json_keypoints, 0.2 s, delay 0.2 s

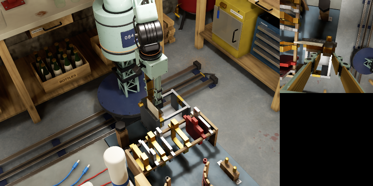R 741 -220 173, 1 0 -100, -100 0 -1, 44. Base. Camera 1597 -715 1227, -62 31 -72, 52 85 -8
{"arm": {"points": [740.1, -219.8, 292.6, 772.9, -220.2, 172.8, 708.6, -220.1, 172.4]}, "base": [0.0, 0.0, 0.000]}

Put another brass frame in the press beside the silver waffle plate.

{"arm": {"points": [739.8, -219.4, 304.2, 772.7, -220.0, 184.4, 708.4, -219.8, 184.0]}, "base": [0.0, -0.1, 0.000]}
